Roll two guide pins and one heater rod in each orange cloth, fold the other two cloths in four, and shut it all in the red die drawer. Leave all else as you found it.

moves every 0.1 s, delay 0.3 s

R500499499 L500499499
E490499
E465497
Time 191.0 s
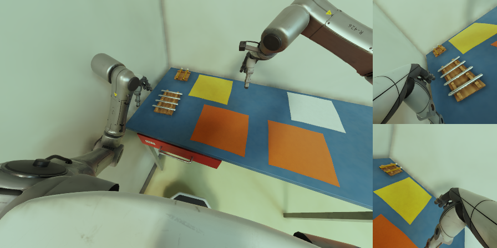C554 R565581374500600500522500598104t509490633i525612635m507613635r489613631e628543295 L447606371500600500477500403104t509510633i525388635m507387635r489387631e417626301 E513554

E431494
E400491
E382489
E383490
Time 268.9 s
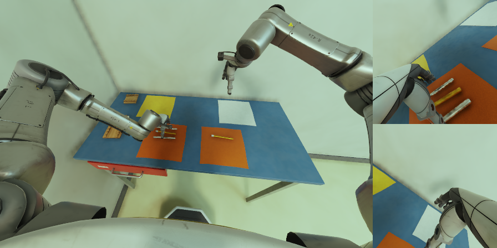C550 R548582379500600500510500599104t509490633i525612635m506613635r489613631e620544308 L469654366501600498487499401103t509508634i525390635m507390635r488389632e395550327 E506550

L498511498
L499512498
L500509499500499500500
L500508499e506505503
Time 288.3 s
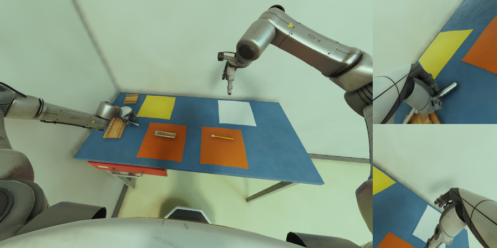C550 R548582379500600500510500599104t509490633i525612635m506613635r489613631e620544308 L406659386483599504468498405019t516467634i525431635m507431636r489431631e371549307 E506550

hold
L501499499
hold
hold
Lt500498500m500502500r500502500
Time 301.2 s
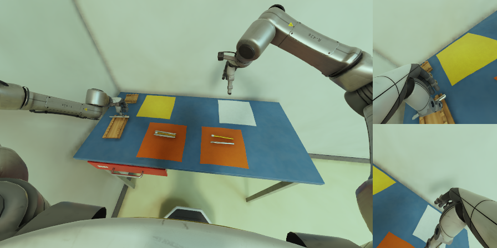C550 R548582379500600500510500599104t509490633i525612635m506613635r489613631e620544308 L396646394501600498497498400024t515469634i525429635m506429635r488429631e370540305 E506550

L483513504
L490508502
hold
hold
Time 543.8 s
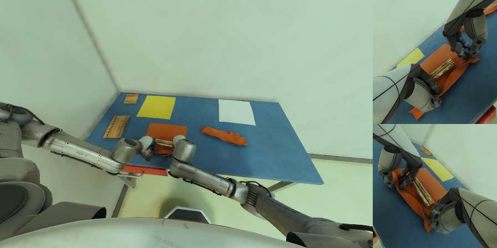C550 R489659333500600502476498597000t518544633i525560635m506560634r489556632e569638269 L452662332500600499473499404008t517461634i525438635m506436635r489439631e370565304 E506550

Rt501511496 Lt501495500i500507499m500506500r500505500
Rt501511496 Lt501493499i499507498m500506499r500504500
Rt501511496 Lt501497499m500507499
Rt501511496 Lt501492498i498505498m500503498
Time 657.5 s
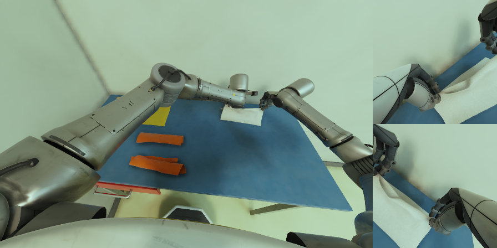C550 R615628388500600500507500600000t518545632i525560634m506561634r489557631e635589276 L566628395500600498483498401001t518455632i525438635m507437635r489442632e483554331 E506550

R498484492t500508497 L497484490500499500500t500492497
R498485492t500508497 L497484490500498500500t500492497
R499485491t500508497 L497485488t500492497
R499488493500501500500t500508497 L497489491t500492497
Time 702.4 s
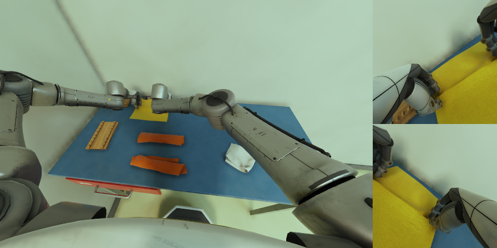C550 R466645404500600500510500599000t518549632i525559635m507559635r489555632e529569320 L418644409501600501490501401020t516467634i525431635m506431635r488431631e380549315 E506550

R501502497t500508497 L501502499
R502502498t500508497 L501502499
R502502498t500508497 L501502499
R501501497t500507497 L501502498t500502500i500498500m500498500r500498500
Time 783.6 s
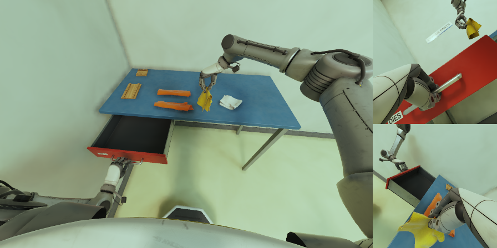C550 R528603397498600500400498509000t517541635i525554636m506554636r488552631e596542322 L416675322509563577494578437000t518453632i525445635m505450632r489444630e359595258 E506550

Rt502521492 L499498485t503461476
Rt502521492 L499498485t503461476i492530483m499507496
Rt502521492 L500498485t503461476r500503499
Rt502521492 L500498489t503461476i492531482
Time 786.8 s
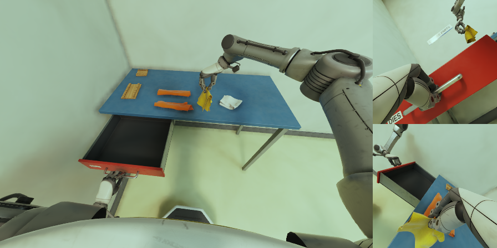C550 R528603397498600500400498509000t517541635i525554636m506554636r488552631e596542322 L414675303509563577494578437000t518454633i525445636m507451632r489446631e358595250 E506550

Rt502521492 L501497498t500484494i497512495m499502499r500501500
Rt502521492 L501496499t500500499i500499500m501500500r500499500
Rt502521492 Lt500500499m501499500
Rt502521492 L501497499t500500499i500499500m501498500r500498500
Rt502521492 Li500499500
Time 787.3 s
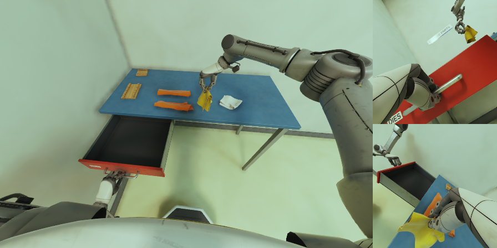C550 R528603397498600500400498509000t517541635i525554636m506554636r488552631e596542322 L414675303509563577494578437000t518456633i525444636m506451632r489446631e358595250 E506550

Rt502521492 Lt500501500i500496500m501494501r500495500
Rt502521492 Lt499506501i500492500m501488502r500492500
Rt502521492 Lt498511501i500489500m500486502r500489500
Rt502521492 Lt497515501i500489500m500484502r500488501
Rt502521492 Lt498514501i500489500m499486502r500488501
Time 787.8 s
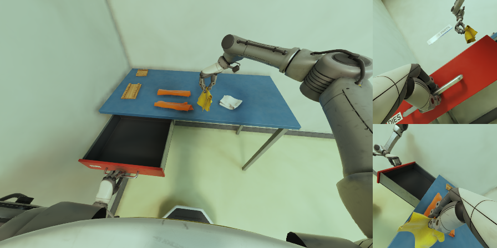C550 R528603397498600500400498509000t517541635i525554636m506554636r488552631e596542322 L414674303509563577494578437000t517458633i525443636m507450632r489444631e358594250 E506550

Rt502521492 Lt498511500i500489500m499486501r500488500
Rt502521492 Lt499505500r500492500
Rt502521492 Lm499491501
Rt502521492 Lt500499500i500497500m499492502
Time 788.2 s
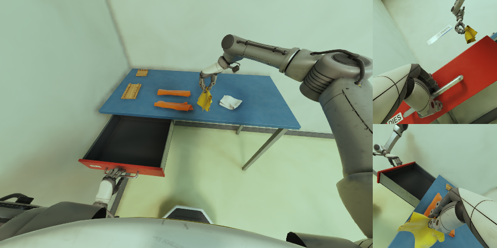C550 R528603397498600500400498509000t517541635i525554636m506554636r488552631e596542322 L414674303509563577494578437026t515473634i525430636m508431635r488430631e357594251 E506550

Rt502521492 Li500497500m499492502
Rt502521492 Lm500492502
Rt502521492 Li501497500m500492501
Rt502521492 Lm500492501
Rt502521492
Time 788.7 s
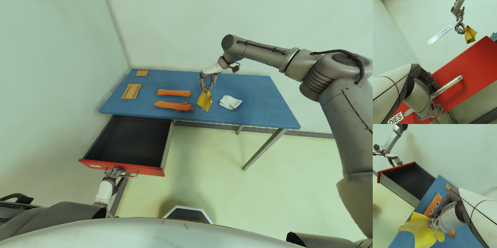C550 R528603398498600500400498509000t517541635i525554636m506554636r488552631e596542323 L414674303509563577494578437037t514477634i525423635m506425635r488422631e357594251 E506550

Rt502521492 Li500499500
Rt502521492 Lm500493502
Rt502521492 Li499500500
Rt502521492 L500498496i500501500m501494502e500499503
Rt502521492 L499496484e499498498
Rt502521492 L498494476m501500500
Rt502521492 L498491476i500501500m500504499
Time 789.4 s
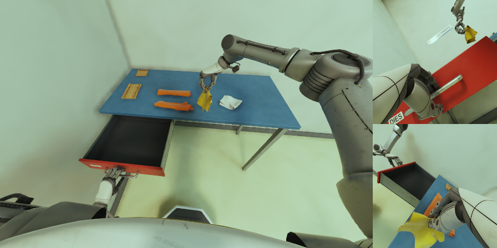C550 R528603398498600500400498509000t517541635i525554636m506554636r488552631e596542323 L414674303509563577494578437039t514477634i525421635m506421636r488422631e358594250 E506550

Rt502521492 L499487482m500505498
Rt502521492 L500484488
Rt502521492 L500481494
Rt502521492 L501478498499500500500m500501500
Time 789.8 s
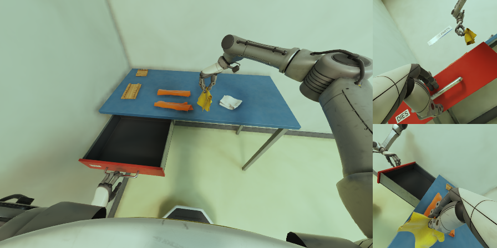C550 R528603397498600500400498509000t517541635i525554636m506554636r488552631e596542322 L413672295509563577494578437040t514477634i525422635m507418636r488422631e356593248 E506550

Rt502521492 L501470504498500500500i500499500
Rt502521492 L502460512497500500500
Rt502521492 L503455519496500501500t500501500m500499500r500499500e489458513
Rt502521492 L502457524496500501500i500499500e491457515
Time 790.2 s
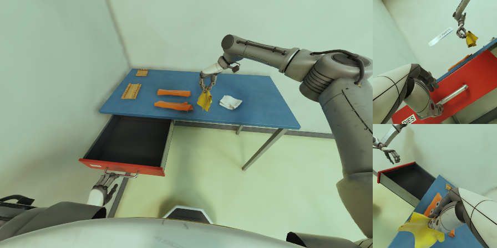C550 R528603398498600500400498509000t517541635i525554636m506554636r488552631e596542322 L413664292508564576494577436038t514477634i525422635m507422635r488422631e354587247 E506550

Rt502521492 L501463528496500500500t500502500i500498500m500498500r500497500
Rt502521492 L500469532495500500500r500498500
Rt502521492 L500473537494500500500t500503500i500498500m500497500r500497500
Rt502521492 L500475541493500501500
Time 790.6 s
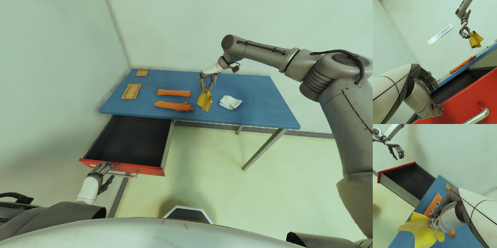C550 R528603398498600500400498509000t517541635i525554636m506554636r488552631e596542322 L413647300507569572493573432040t514477634i525421635m507421635r488421631e349570251 E506550

Rt502521492 L500477543494501501500t500503500i500498500m500497500r500498500
Rt502521492 L499479545494501501500i500498500
Rt502521492 L498481546493500501500t500502500i500497500m500498500r500498500
Rt502521492 L498481545493499501500t500502500
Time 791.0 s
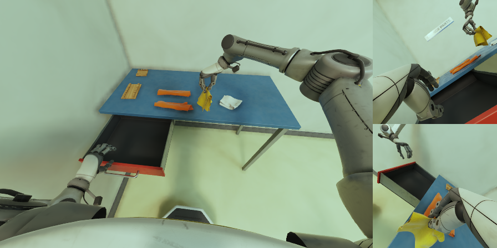C550 R528603397498600500400498509000t517541635i525554636m506554636r488552631e596542322 L413636315507576565493565425045t514480634i525419635m507419635r488418631e348554255 E506550

Rt502521492 L498482544493500501500t500503500i500497500m500498500r500497500
Rt502521492 L498483545492500501500
Rt502521492 L497484545491500501500t500502500i500498500m499498500r500497500
Rt502521492 L497484546491499501500t500502500e504495516
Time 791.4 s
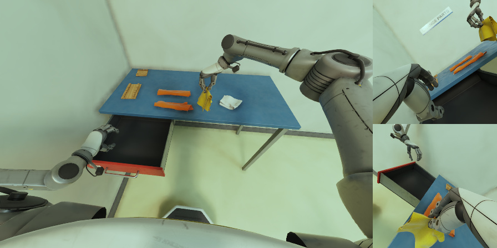C550 R528603397498600500400498509000t517541635i525554636m506554636r488552631e596542322 L412628335506582557492557418049t513482634i525416635m507416635r488416631e349543259 E506550

Rt502521492 L496485546491499502500t500502500i500498500m500497500r500498500e505498520
Rt502521492 L496487546491500502500t500502500r500498500
Rt502521492 L495489546491500501500t500502500i500498500
Rt502521492 L494490546491499501500m500499500
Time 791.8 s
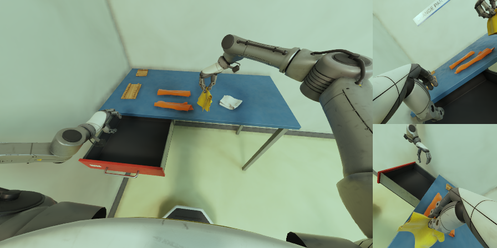C550 R528603397498600500400498509000t517541635i525554636m506554636r488552631e596542322 L411622354506589545491545411054t513484634i525414635m506414635r488413631e350539263 E506550

Rt502521492 L494490546491499502500
Rt502521492 L493491547491500502500
Rt502521492 L492492547491500502500
Rt502521492 L490493546491499503500e521491542
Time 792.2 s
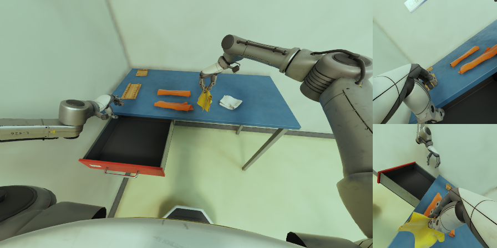C550 R528603397498600500400498509000t517541635i525554636m506554636r488552631e596542322 L408618373505595531491532406058t513486634i525412635m507412635r488411631e353539272 E506550

Rt502521492 L489494546490499503500
Rt502521492 L488494547490499502500
Rt502521492 L491495537492500502500
Rt502521492 L496496519
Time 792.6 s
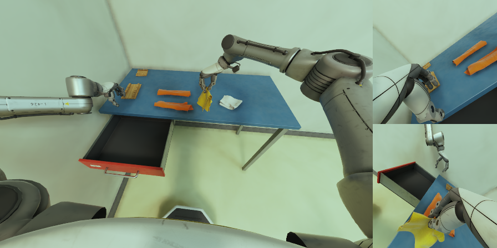C550 R528603397498600500400498509000t517541635i525554636m506554636r488552631e596542322 L405615392503598518490518402059t512487634i525412635m507412635r488411631e359537287 E506550

Rt502521492
Rt502521492
Rt502521492
Rt502521492
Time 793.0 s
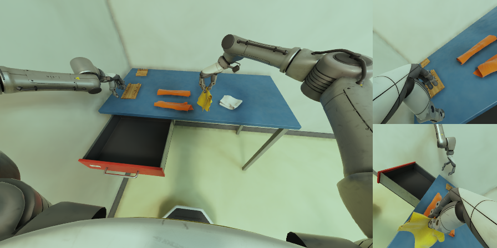C551 R528603397498600500400498509000t517541635i525554636m506554636r488552631e596542321 L401613406502600506489507401059t512487634i525412635m507412635r488411631e367532299 E506550

Rt502521492
Rt502521492 L502500500
Rt502521492
Rt502521492
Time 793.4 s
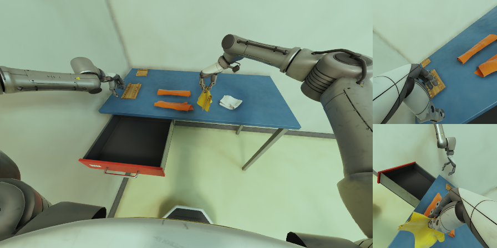C550 R528603397498600500400498509000t517541635i525554636m506554636r488552631e596542322 L400613407501600507490507401059t512487634i525412635m507412635r488411631e368532300 E506550

Rt502521492
Rt502521492
Rt502521492
Rt502521492
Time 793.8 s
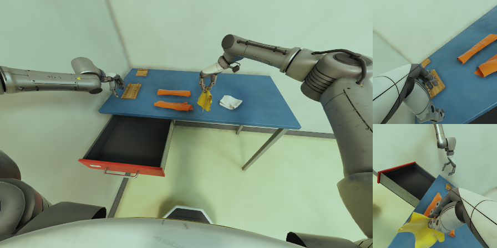C550 R528603397498600500400498509000t517541635i525554636m506554636r488552631e596542321 L401614407501600507490507401059t512487634i525412635m507412635r488411631e368533300 E506550

Rt502521492 B505500500
Rt502521492 B515501500
Rt502521492 B526501500
Rt502521492 B534501500
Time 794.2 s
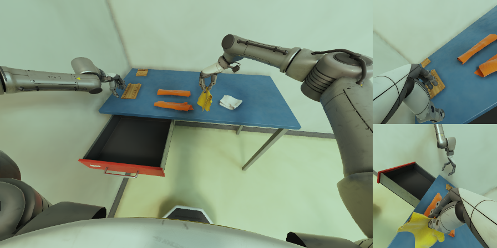C550 R528603397498600500400498509000t517541635i525554636m506554636r488552631e596542321 L401614407501600507490507401059t512487634i525412635m507412635r488411631e368533300 E506550

Rt502521492 B540501500
Rt502521492 B541502500
Rt502521492 B538502500
Rt502521492 B532501500
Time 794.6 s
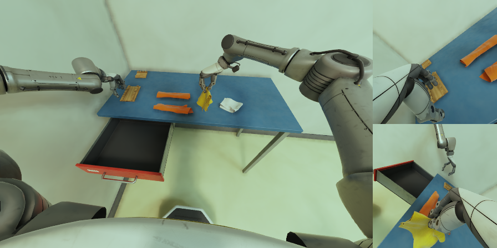C550 R528603398498600500400498509000t517541635i525554636m506554636r488552631e596543323 L401614408501600507490507401059t512487634i525412635m507412635r488411631e368533302 E506550

Rt502521492 B523500500
Rt502521492 B511500500
Rt502521492
Rt502521492
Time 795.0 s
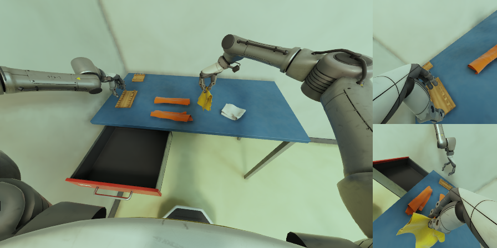C551 R528603396498600500400498509000t517541635i525554636m506554636r488552631e596542320 L400614406501600507490507401059t512487634i525412635m507412635r488411631e367532299 E506550

Rt502521492
Rt502521492
Rt502521492
Rt502521492
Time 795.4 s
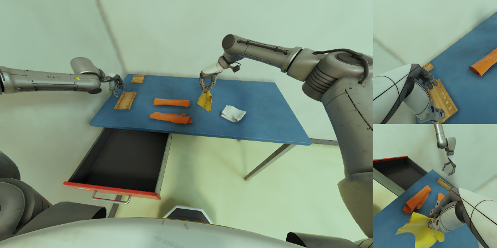C550 R528603396498600500400498509000t517541635i525554636m506554636r488552631e597542321 L400613406501600507490507401059t512487634i525412635m507412635r488411631e367532299 E506550

Rt502521492
Rt502521492
Rt502521492
Rt502521492
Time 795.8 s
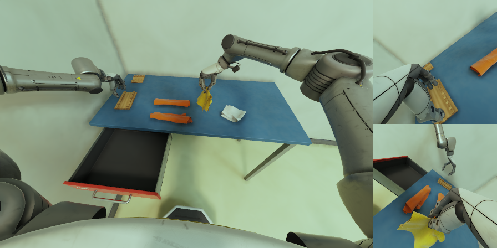C551 R528603397498600500400498509000t517541635i525554636m506554636r488552631e596542321 L401614407501600507490507401059t512487634i525412635m507412635r488411631e368533300 E506550

Rt502521492
Rt502521492
Rt502521492
R498499495500502500500t502521492
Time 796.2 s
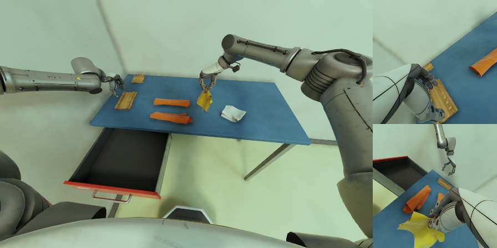C550 R528603397498600500400498509000t517541635i525554636m506554636r488552631e596542322 L401614407501600507490507401059t512487634i525412635m507412635r488411631e368533300 E506550

R485499487500507500500t502521492
R472499479501513501500t502521492
R466499475501516501500t502521492
R465499474501517501500t502521492e498474498
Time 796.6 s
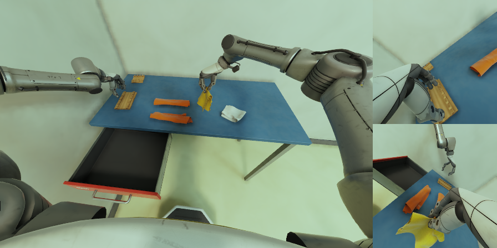C550 R527603396498600500401499512000t517541635i525554636m506554636r488552631e597541321 L401614407501600507490507401059t512487634i525412635m507412635r488411631e368532300 E506550

R465500475501517501500t502521492e490469500
R464500475501516502500t502521492
R464501476501516502500t502521492
R465502475500516502500t502521492
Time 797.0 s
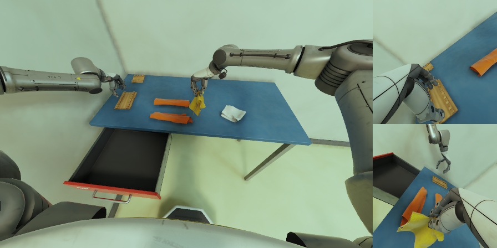C550 R514604388498600501405498532000t517541635i525554636m506554636r488552631e599533319 L400614407501600507490507401059t512487634i525412635m507412635r488411631e367533300 E506550

R465502475500516502500t502521492
R464503477501516502500t502521492
R464502479501517502500t502521492
R463503478502517502500t502521492
